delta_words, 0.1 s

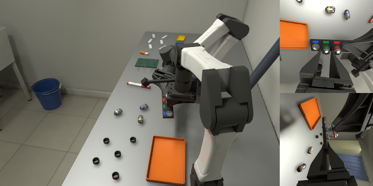R 95 554 748, -45 23 -86, -2 -97 -25, 7. L 94 535 677, 2 97 24, 20 -24 95, 31. Camera 687, -2 59 81, 100 3 0

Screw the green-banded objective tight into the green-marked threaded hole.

R tipaway 0 close 7 L up 10 near 4 ccw 8 tipright 2 open 1
